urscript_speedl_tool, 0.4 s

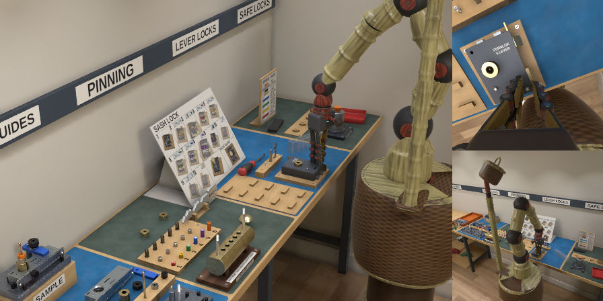R 333 1070 2184, 0 100 -1, 74 1 67, 17. Base. Camera 1137, 0 43 90, 100 0 0

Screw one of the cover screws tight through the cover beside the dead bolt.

speedl(in_tool([-0.005, -0.012, -0.001, 0.00, -0.01, -2.19]), a=5)
rq_move(222)
set_base([0.000, 0.000, 0.000])
